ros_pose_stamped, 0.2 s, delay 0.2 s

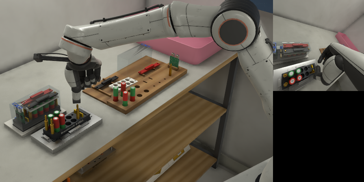R 651 348 884, -4 2 -100, 88 -48 -5, 3, tips 24 49 154, 25 85 157, 9 62 105, -14 57 94, -30 55 84. Camera -343 787 1604, 70 -47 -54, -54 -84 4
pose: {position: {x: 0.6514, y: 0.3475, z: 0.8844}, orientation: {x: -0.860, y: -0.509, z: 0.014, w: 0.018}}
gripper: {position: 0.0029}
thumb: {thumb_x: 0.0244, thumb_y: 0.0489, thumb_z: 0.1544}
index: {index_x: 0.0252, index_y: 0.0848, index_z: 0.1570}
middle: {middle_x: 0.0088, middle_y: 0.0615, middle_z: 0.1048}
ring: {ring_x: -0.0142, ring_y: 0.0574, ring_z: 0.0937}
little: {little_x: -0.0304, little_y: 0.0555, little_z: 0.0843}

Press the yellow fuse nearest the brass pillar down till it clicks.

pose: {position: {x: 0.6488, y: 0.3458, z: 0.8867}, orientation: {x: -0.773, y: -0.635, z: 0.011, w: 0.013}}
gripper: {position: 0.0025}
thumb: {thumb_x: 0.0245, thumb_y: 0.0490, thumb_z: 0.1544}
index: {index_x: 0.0262, index_y: 0.0848, index_z: 0.1560}
middle: {middle_x: 0.0085, middle_y: 0.0618, middle_z: 0.1051}
ring: {ring_x: -0.0143, ring_y: 0.0574, ring_z: 0.0934}
little: {little_x: -0.0293, little_y: 0.0553, little_z: 0.0840}
